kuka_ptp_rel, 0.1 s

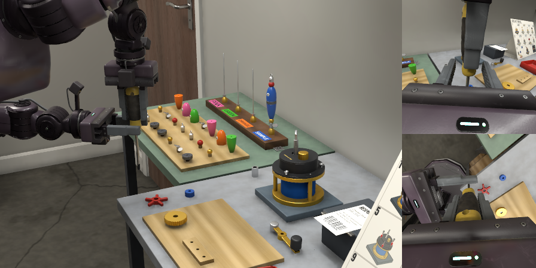R joints 117 37 -120 135 -66 7 -26, 326 -129 190, 0 0 -100, 50 -87 0, 33. L joints -19 20 -42 114 -14 4 0, 330 -134 162, 50 -87 1, -87 -50 0, 49. Torso joints 780. Base. Camera -629 -1207 693, 69 63 -36, 67 -75 -4

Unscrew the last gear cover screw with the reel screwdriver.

R: PTP_REL {A1 0.00, A2 0.03, A3 -0.02, A4 -0.02, A5 0.01, A6 0.00, A7 -0.05}
R: GRIP(0.0)
